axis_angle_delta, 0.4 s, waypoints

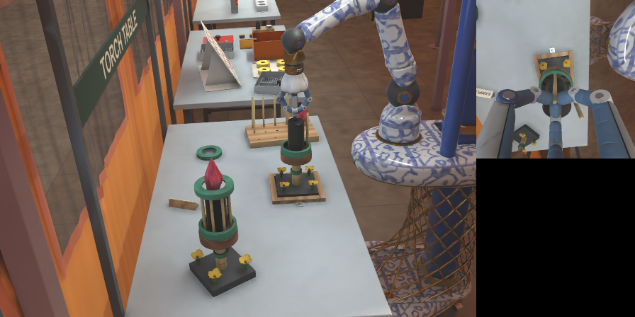R 442 98 277, -2 -6 -100, -80 60 -2, 2, tips 0 -12 132, 9 5 132, -4 2 132. Base. Camera 618 1648 985, 1 -87 -49, -100 2 -6

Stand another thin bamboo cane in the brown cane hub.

position: 0.1 0.0 -0.5; rotation: 0.76 -0.48 0.44 0.1; gripper: 0.0; thumb: 0.0 0.8 -0.6; index: -1.1 -0.8 -0.9; middle: 1.0 -0.6 -0.8
